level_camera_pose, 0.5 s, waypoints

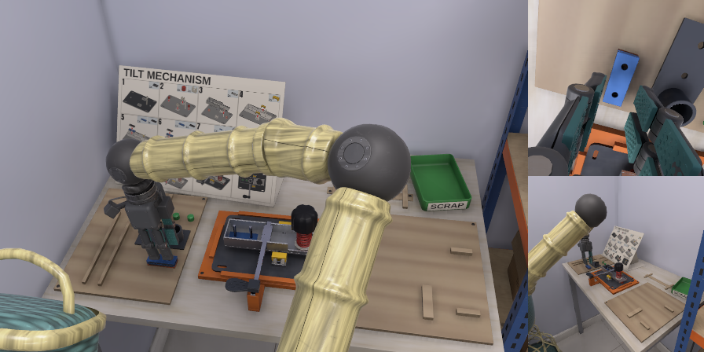R -253 907 812, 12 99 -3, 17 1 99, 32. Camera 967, -3 66 75, 100 4 0
R437727453512599497517501599032

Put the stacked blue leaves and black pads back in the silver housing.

R437736453512599497518501598032
